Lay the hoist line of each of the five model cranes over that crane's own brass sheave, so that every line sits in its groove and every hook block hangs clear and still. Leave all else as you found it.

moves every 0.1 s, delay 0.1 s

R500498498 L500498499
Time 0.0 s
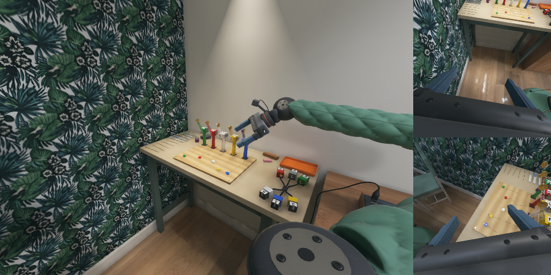C522 R536564418423561520507476597110e663538313 L350570342542565563578510438110e346612210

hold
R500499499501499499500
R500500498503498498500 L501499498
R500500498505496497500
R499500497506494495500e497495508
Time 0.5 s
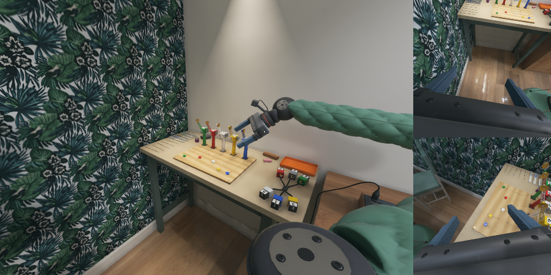C522 R536565417424562520504474596110e663538313 L350570342542565563578510438110e346612210

R498502497508492493500
R498503497509491492500e495490510
R498504497511489491500e495489510
R498504496512487490500e494488511
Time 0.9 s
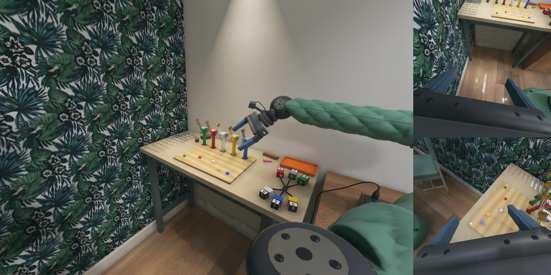C522 R535567417429568519487461591110e662534315 L350570342542565563578510438110e346612210

R498505496513485489500e493489513
R498506496514483487500e493488514
R498506497515482486500e492488515
R499506497515480486500e491486515
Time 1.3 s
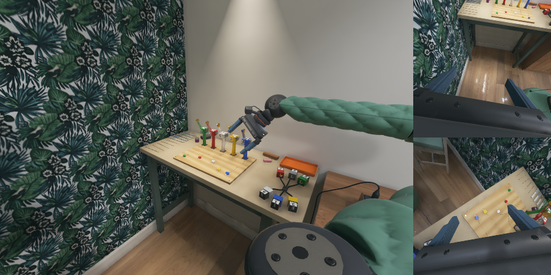C522 R534570416437576518461449577110e661531318 L350570342542565563578510438110e346613210

R499507497515478485500e491487516
R499506498516476483500e490486518
R500507498516475483500e489487518
R500507498516473482500e489485517
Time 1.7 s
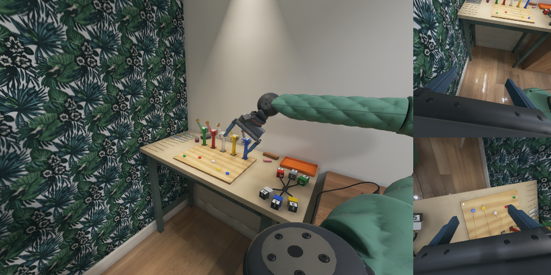C522 R534573415450585517428448546110e658525322 L350570342542565563578510438110e346612210

R501507499516471481500e488485518
R501506500515470481500e487485519
R501506500514468480500e486485520
R501505501514468480500e486487520
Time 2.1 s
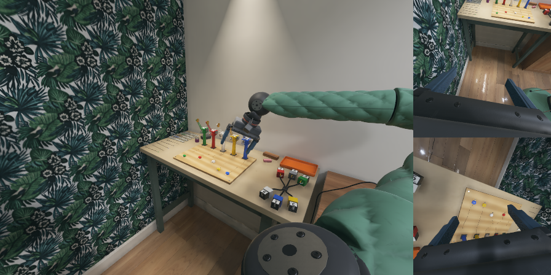C522 R534577416466592519406466498110e654519327 L350570342542565563578510438110e346612210

R501504502513468480500e485489521
R501504502511467479500e485489522
R501503503510467478500e484489522
R501502504509466478500
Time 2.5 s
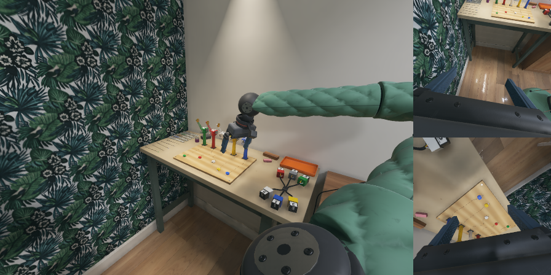C522 R535580417487596525417503445110e647512335 L350570342542565563578510438110e346612210

R500502504508466478500
R500500504507467478500
R500500504506468478500
R500499505504469478500
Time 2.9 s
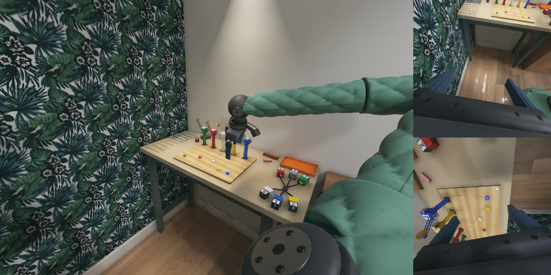C522 R535580419502595532453529417110e643509340 L350570341542565563578510438110e346612210

R499498505503470478500
R498498505503472478500
R498497505502472478500
R498497505501473479500e485498520
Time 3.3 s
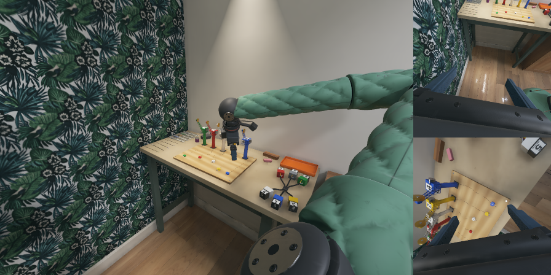C522 R534581422517590540504540409110e638505346 L350570341542565563578510438110e346612210

R497497504501476480500e488501519
R497496504501477480500e486501519
R497496504500479481500e486501518
R496496503499481483500e487501517
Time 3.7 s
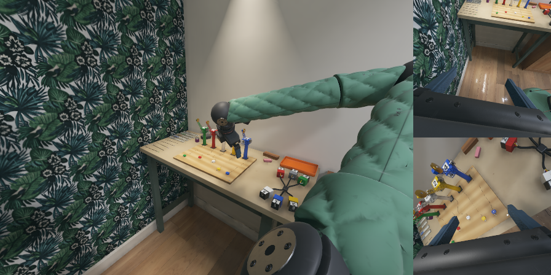C522 R533580425527583549547533418110e633503351 L350570341542565563578510438110e346612210

R497496503499483484500e488502516
R497495503500484485500e489502515
R497496502500485486500e489502514
R497496501499487487500e490503514
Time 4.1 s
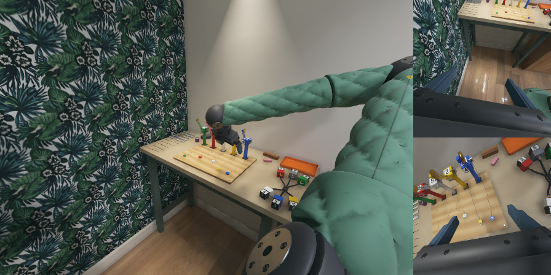C522 R531579427533576556574516435110e628502356 L350570341542565563578510438110e346612210

R497496501499490489500e491504513
R498496501499492491500e491504512
R498497501500493493500e493504511
R499497500500494494500
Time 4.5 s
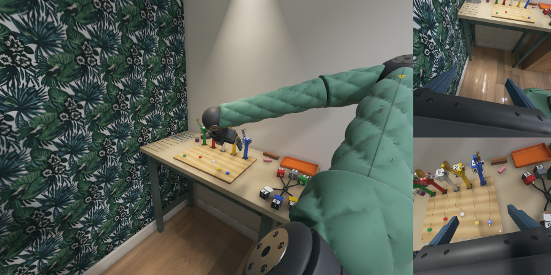C522 R530578427536572559584504445110e626502358 L350570341542565563578510438110e346612210

R499498499500496496500
R500498499500498498500
R500498499
hold
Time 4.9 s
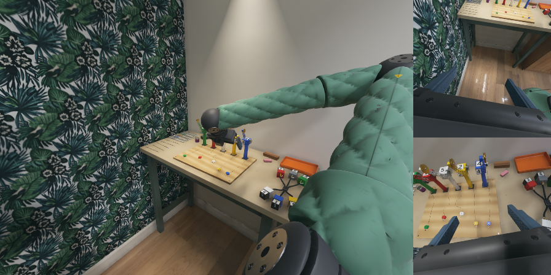C522 R529578428536571561586500449110e626502358 L350570341542565563578510438110e346612209

hold
hold
hold
R501496497
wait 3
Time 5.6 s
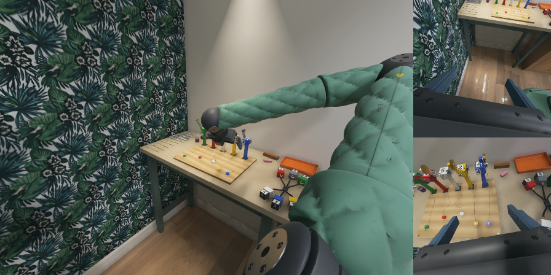C522 R530578427536571561586500449110e626502358 L350570341542565563578510438110e346612210

R500511498495500502487
R501524498491500505469
R501532498488500508500
R501536497486500509460e504521509
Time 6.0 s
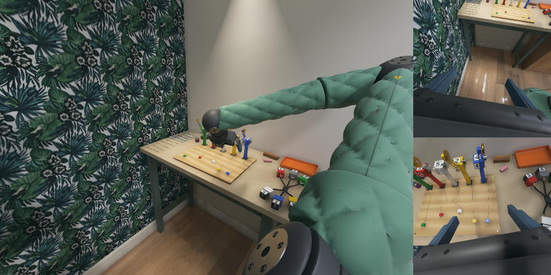C522 R530583427534576556586500449102e627503359 L350570341542565563578510438110e346612210

R501538497485500509480
R501538497485500509483
R500535497486500509500
R500530497488500508500
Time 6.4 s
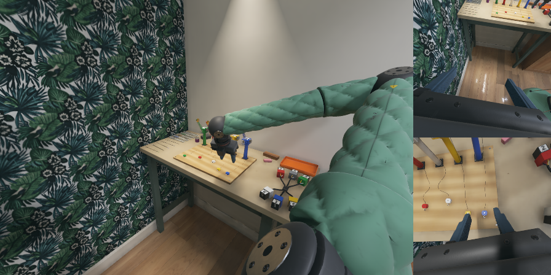C522 R530599426523590538586500448045e629510360 L350570341542565563578510438110e346612209

R501518497492500505500
R501507498
R500500498
R500498498500500500500
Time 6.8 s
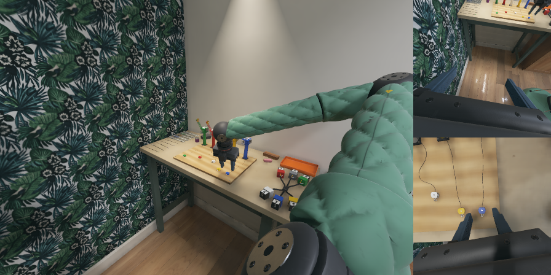C522 R530609426516595527586500448045e629512361 L350570341542565563578510438110e346612209

hold
hold
R502507502500500500487
R503515504
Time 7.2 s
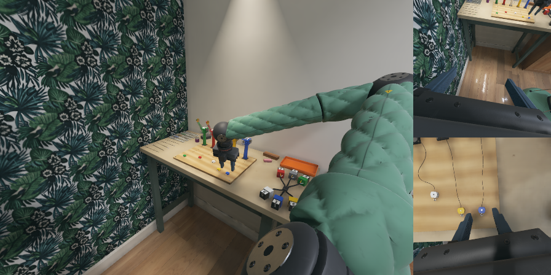C522 R530609426516595527586500448045e629512361 L350570341542565563578510438110e346612209

R503517505
R502513504
R502506501
hold
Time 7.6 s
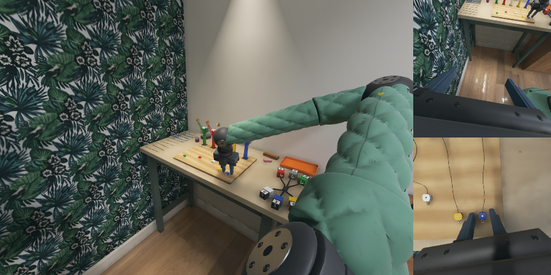C522 R531616428516595526586500448032e628514363 L350570341542565563578510438110e346612209

hold
R500498499500500500468
hold
hold
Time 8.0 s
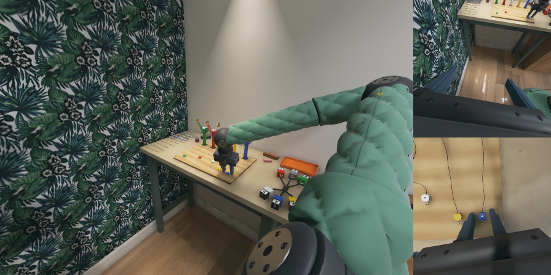C522 R531616428516595526586500448022e628514363 L350570341542565563578510438110e346612209

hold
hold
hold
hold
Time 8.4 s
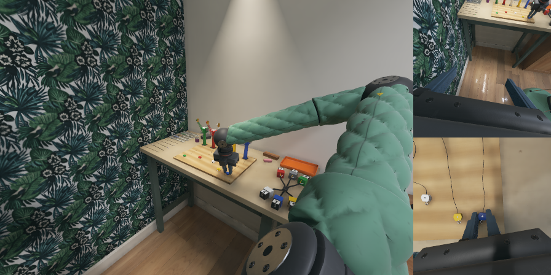C522 R531616428516595526586500448018e628514363 L350570341542565563578510438110e346612209

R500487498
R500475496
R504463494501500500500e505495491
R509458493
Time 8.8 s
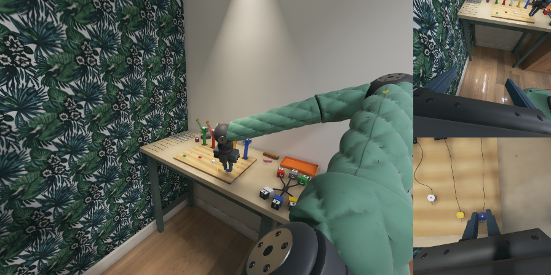C522 R531608427516595527586500448018e630511360 L350570341542565563578510438110e346612209

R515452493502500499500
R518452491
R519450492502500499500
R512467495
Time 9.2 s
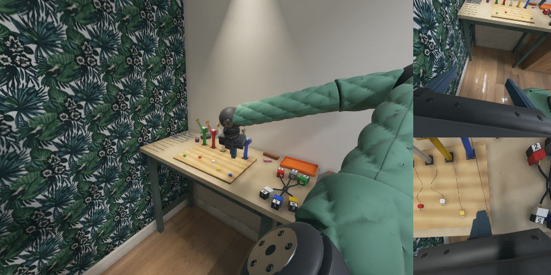C522 R537590425517594529586500448000e634505350 L350570341542565563578510438110e346612209

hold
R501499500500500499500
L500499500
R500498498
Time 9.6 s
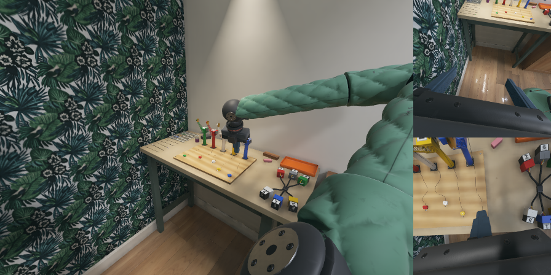C522 R539585424518594529586500449000e636502345 L350570342542565563577510438110e346612210

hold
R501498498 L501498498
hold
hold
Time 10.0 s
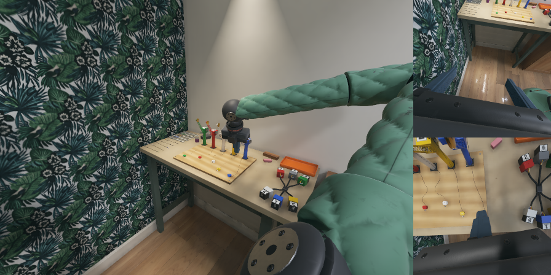C522 R540585424518594530586500449000e636501345 L350570342542565563578510438110e346612210

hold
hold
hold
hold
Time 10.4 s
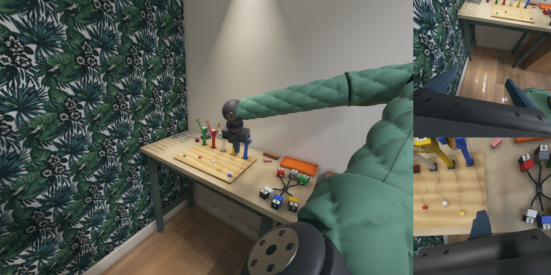C522 R540585424518594530586500449000e636501345 L350570342542565563578510438110e346612210

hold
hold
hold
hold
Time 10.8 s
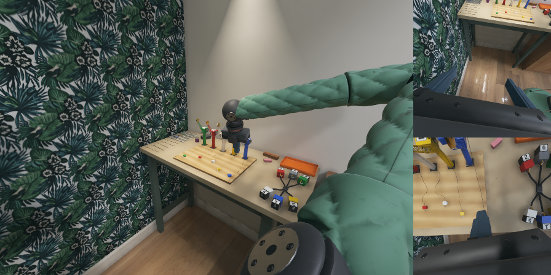C522 R540585424518594530586500449000e636501345 L350570342542565563578510438110e346612210

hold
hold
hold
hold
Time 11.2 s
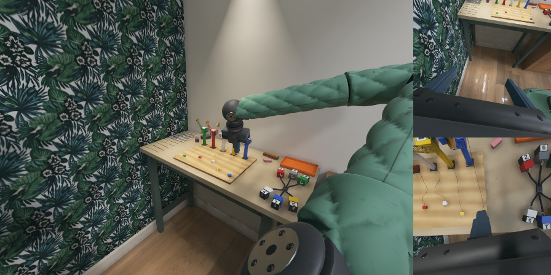C522 R540585424518594530586500449000e636501345 L350570342542565563578510438110e346612210

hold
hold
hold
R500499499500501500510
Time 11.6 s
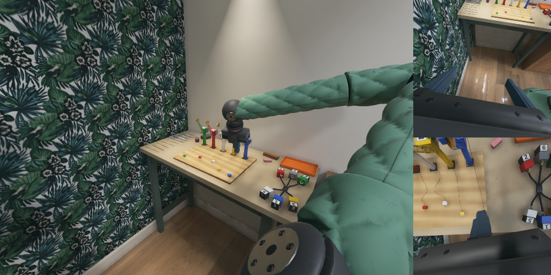C522 R540585424518594530586500449000e636501345 L350570342542565563578510438110e346612210

R499502499500508500500
R498506499500515500518
R498508499500518501500
R498509498500518501508
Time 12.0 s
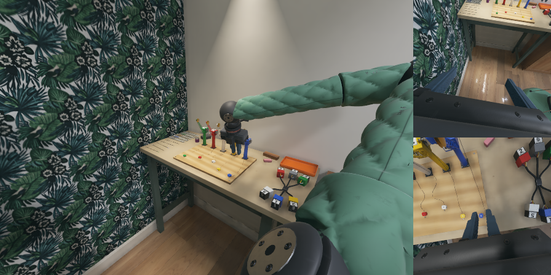C522 R539588424523594526575500434018e633502349 L350570342542565563578510438110e346612210

R498508498500519501500 L500498498
R499507499500519500509
R498507499500519500500
R498508498500519500509
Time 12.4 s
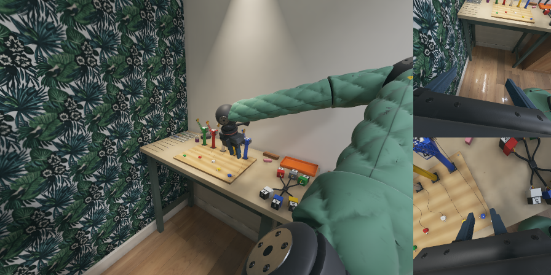C522 R538591424527594519557500418035e630503354 L350570341542565563578510438110e346612210

R498507498500518500500
R498507498500518500500
R497507498500518501500
R498507498501518501500
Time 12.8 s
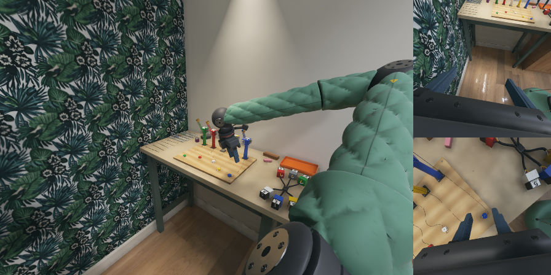C522 R537595424531594511532500405044e627505359 L350570341542565563578510438110e346612210

R498507498501518500500
R497507498500519500500
R497507498500519501500
R497507498500518501500
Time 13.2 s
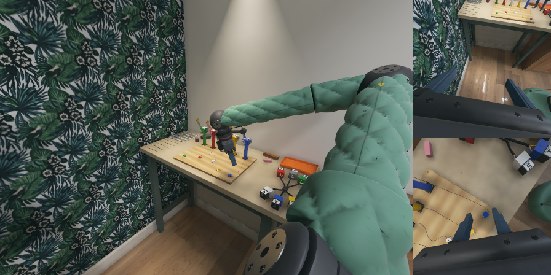C522 R536599424533594502505501400044e624508363 L350570341542565563578510438110e346612210

R497507498500518501500
R497507498500519501500
R497507498500519500500
R497507498500518500500
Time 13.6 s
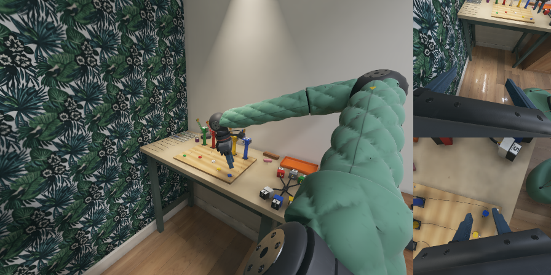C522 R534603423531595494478501403044e623510367 L350570341542565563578510438110e346612209

R496508498500518501500
R496508498500519501500
R496508499500519501500
R496507499500517500500
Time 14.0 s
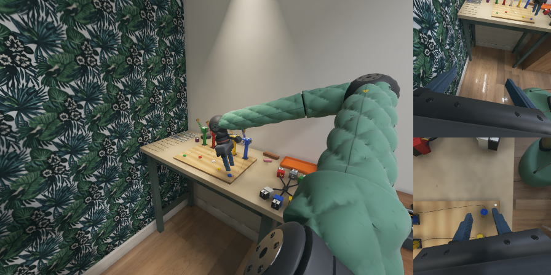C522 R533607423528595485452500413044e621513369 L350570341542565563578510438110e346612209

R498505499500512500500
R499502499500507500500
hold
hold
